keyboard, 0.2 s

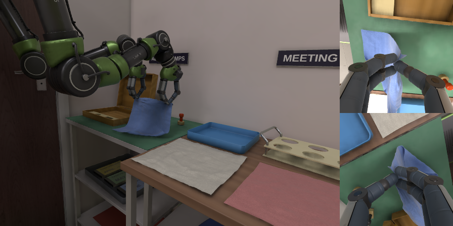R 0 120 793, -3 100 -1, -85 -3 -53, 0, tips 0 -5 143, 12 6 145, -12 5 145. L -152 119 913, -1 100 -3, 62 3 79, 0, tips 0 5 142, 12 -7 145, -12 -6 144. Camera 1052, 1 21 98, 100 -5 0

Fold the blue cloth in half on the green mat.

R> a16 r32 s20 e2 L> a16 r32 s20
